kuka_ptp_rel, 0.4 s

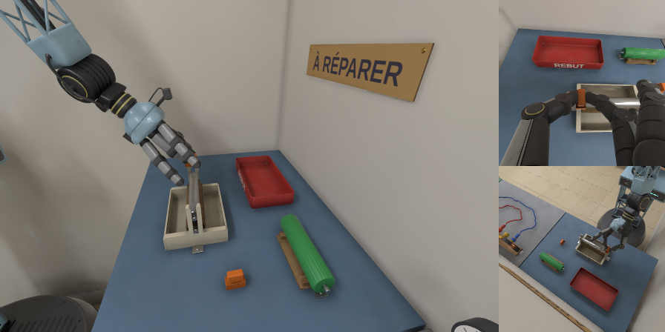R joints 2 21 17 135 42 -26 56, 690 94 141, 71 -4 -70, -2 -100 4, 7, tips 0 -17 175, 30 103 173, 0 13 177, -30 102 173. Torso joints 482. Camera 736 -490 405, 18 87 -46, 98 -20 2

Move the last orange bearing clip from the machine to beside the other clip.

PTP_REL {A1 -0.43, A2 -1.23, A3 -0.52, A4 -0.11, A5 1.33, A6 1.19, A7 -1.18}
GRIP(0.0)
SET_index({index_x 0.0, index_y -4.8, index_z 2.5})
SET_ring({ring_x 0.0, ring_y -2.6, ring_z 0.8})
